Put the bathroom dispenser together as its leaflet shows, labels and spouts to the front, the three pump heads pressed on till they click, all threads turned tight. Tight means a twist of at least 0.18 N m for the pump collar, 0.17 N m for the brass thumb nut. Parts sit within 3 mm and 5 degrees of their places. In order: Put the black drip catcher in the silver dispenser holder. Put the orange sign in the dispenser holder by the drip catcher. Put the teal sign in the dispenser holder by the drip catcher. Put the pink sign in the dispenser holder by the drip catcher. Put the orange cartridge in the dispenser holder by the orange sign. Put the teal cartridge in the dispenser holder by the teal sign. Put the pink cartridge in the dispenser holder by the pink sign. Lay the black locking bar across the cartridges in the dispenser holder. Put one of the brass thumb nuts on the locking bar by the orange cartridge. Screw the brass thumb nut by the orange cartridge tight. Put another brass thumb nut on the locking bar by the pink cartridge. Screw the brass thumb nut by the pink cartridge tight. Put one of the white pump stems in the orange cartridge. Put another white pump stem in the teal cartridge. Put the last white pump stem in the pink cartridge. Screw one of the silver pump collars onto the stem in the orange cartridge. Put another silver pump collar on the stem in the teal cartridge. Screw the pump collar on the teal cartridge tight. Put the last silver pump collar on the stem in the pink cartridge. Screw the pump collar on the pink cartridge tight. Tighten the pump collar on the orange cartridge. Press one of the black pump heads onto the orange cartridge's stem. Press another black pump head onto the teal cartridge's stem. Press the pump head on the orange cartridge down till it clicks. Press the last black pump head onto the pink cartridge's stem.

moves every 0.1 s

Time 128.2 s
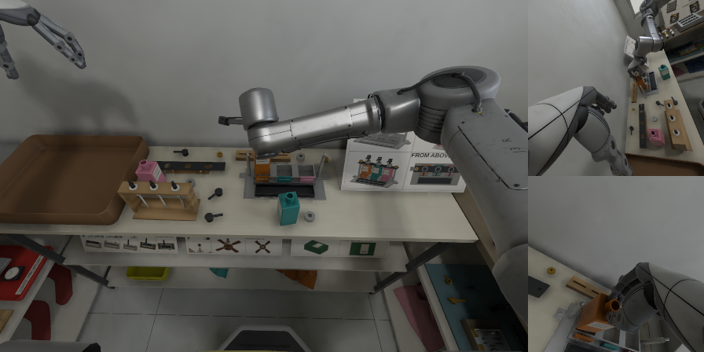C551 R499623383503600501517498598015t515532634i525564633m508562635r489547560e578555332 L386557369501600500413500452104t509510633i525388635m506387635r489387631e358553286 E501551

Rt498524492
Rt498524492
Rt498524492
Rt498524492
R500500498500504498500t498524492
R499500498499507496500t498524492
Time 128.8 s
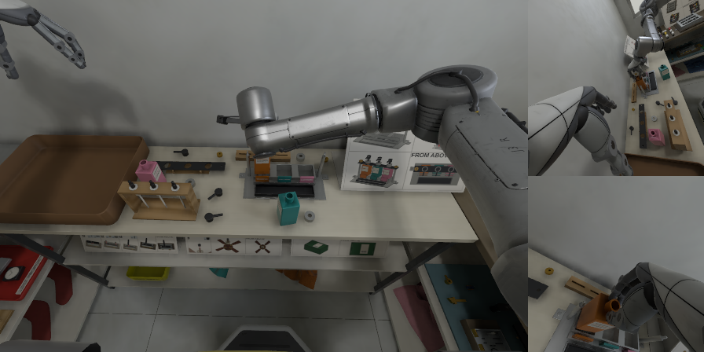C551 R498623383504600501520498598015t515532634i525564633m508562635r489547560e577555333 L386557369501600500413500452104t509510633i525388635m506387635r489387631e358553286 E501551

R499501498499506497500t498524492
R500501498t498524492
R502502499t498524492
R502503499t498524492
R502504499t498524492i499495499
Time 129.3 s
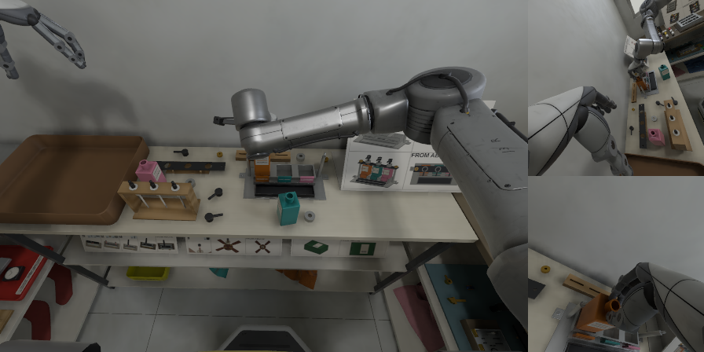C551 R498625383507600500525499597015t515532634i525564633m508562635r489547560e574556333 L386557369500600500413500452104t509510633i525388635m506387635r489387631e358553286 E501551

R501504499t498524492
R500505499t498524492
R500505498t498524492
R501505498t498524492
R501505498t498524492
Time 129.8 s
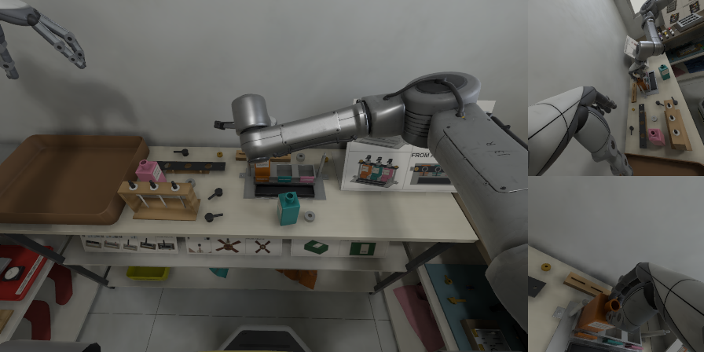C551 R498628383507600500525499597015t515532634i526564634m508562635r489547560e574558333 L386557369501600500413500452104t509510633i525388635m506387635r489387631e358553286 E501551

R501505499t498524492
R501504499t498524492m497483491
R501504499t498524492e498501500
R501504499t498523492e498500500
R501503499t497523492i498489496m502485492
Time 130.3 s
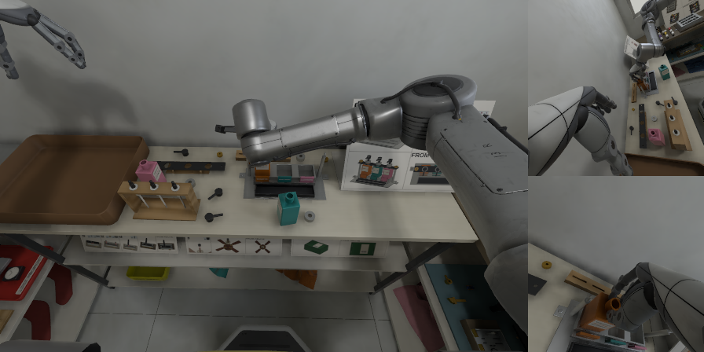C551 R498631383507600500525499597012t516534633i526566634m502557634r489547560e573559333 L386557369501600500413500452104t509510633i525388635m506387635r489387631e358553286 E501551

R501502498t497522492
Rt497522493
Rt496521493i497486496m503491495
Rt496521493i497485495
Rt496521492i497484494m503491495
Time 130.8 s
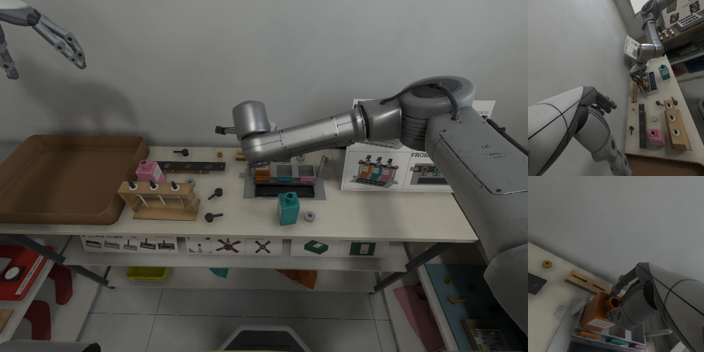C551 R498631383506600500525499597008t516536633i527568635m504553632r489547560e573559333 L386557369501600500413500452104t509510633i525388635m506387635r489387631e358553286 E501551

Rt497513496i498490497m502493497
Rt499502499i499498499m499499499
Rt500499500i499500500m497502500
Ri499500500
Ri499500500m499503501
Rt500499500i500501500m499503501
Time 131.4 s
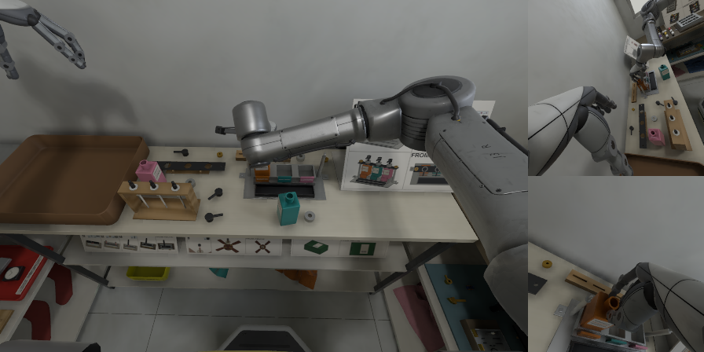C551 R498631382507600500525499597012t516534634i526570636m503553632r489547560e573559333 L386557369501600500413500452104t509510633i525388635m506387635r489387631e358553286 E501551

Rt499496500i500504500m499508502r500499502
Rt499491500i500508499m500517502r500498505
Rt498490500i499509500m500519502r500497507
Rt499494500i499505500m502514501r500498507
Rt500499500i499500500m503507501r500499505
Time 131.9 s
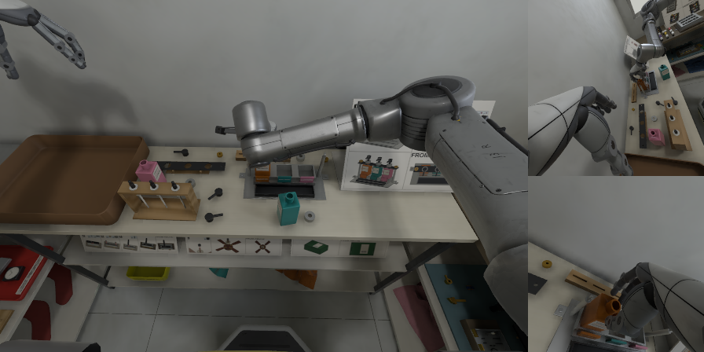C551 R498631383507600500525499597037t514524634i526579635m503574635r489544568e573559333 L386557369501600500413500452104t509510633i525388635m506387635r489387631e358553286 E501551

Ri500498500m503503501r500500503
Rr500500502
Rm501501500
Rm501500500
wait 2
R502488496t500499501i500501500m500501500
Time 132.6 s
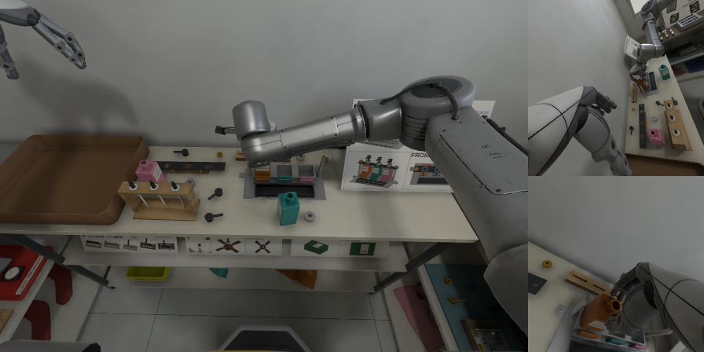C551 R498631382507600500525499597037t514525634i526578635m507577635r489543571e573559333 L386557369501600500413500452104t509510633i525388635m506387635r489387631e358553286 E501551

R505477491
R512477476500501501500
R519484460500502502500e524493496
R523491452500503502500e527497494
R524496450499503502500e525502493
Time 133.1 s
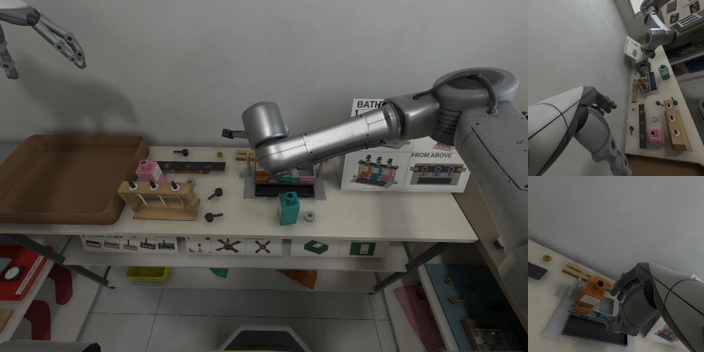C551 R506622365503600501528498596038t514524635i526578635m507578635r489543571e584555331 L386557369501600500413500452104t509510633i525388635m506387635r489387631e358553286 E501551

R523500450499503502500e524506492
R523501451499503501500e521507492
R521502456499503501500e517506493
R517504463499502501500
R512507473499502500500
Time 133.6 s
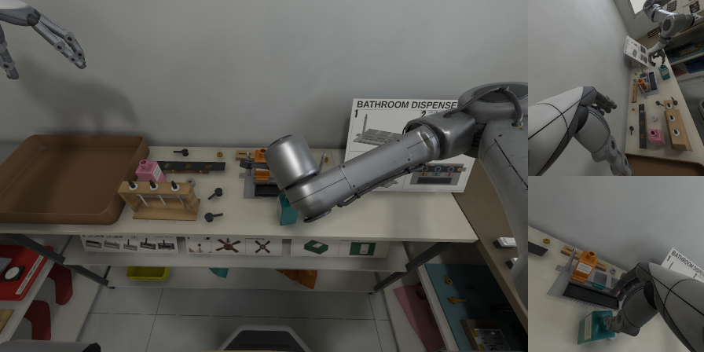C551 R516623343500600501532499595038t514524635i526578635m507578635r489543571e595558327 L386557369501600500413500452104t509510633i525388635m506387635r489387631e358553286 E501551

R508507483499501500500
R504505491
hold
hold
hold
R501507498
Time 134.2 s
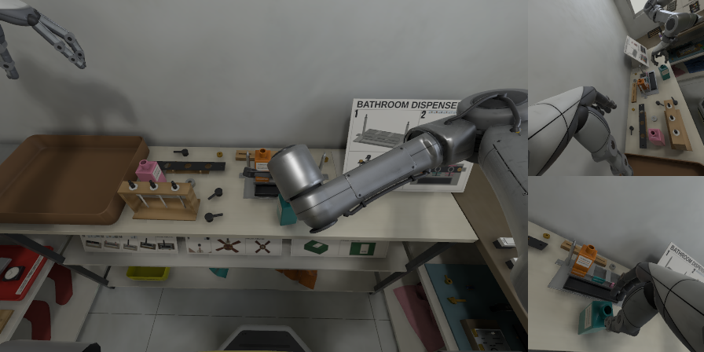C551 R517625340500600500532500595038t514524635i526578635m507578635r489543571e596561326 L386557369501600500413500452104t509510633i525388635m506387635r489387631e358553286 E501551

R501513498
R500515498
R500513498
R501510499
R502507499
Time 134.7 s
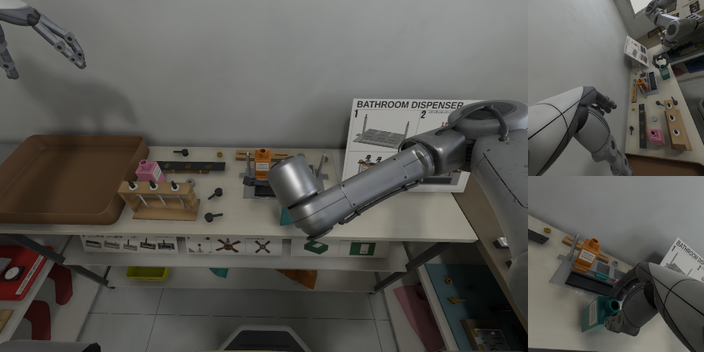C551 R517632340500600500532500595038t514524635i526578635m507578635r489543571e596566326 L386557369501600500413500452104t509510633i525388635m506387635r489387631e358553286 E501551

hold
R501501499
hold
hold
Rt501503500i500499500m500498500
Rt501506500i500495500m500495500
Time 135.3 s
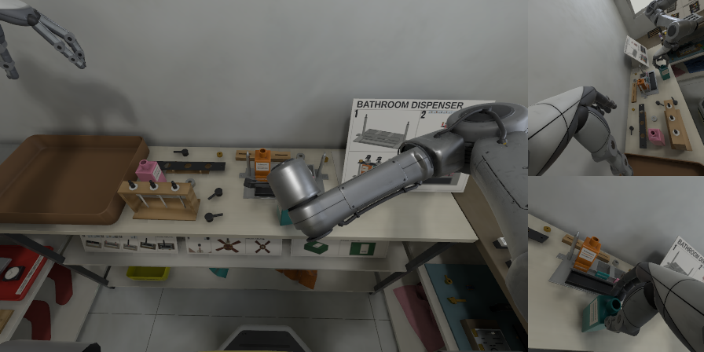C551 R517633340500600500532500595037t514525635i526578635m507577635r489543571e596567325 L386557369501600500413500452104t509510633i525388635m506387635r489387631e358553286 E501551

Rt500502500
Ri499500500m500495500
Rm500495500
Ri500501500m500495500
Rm500495500
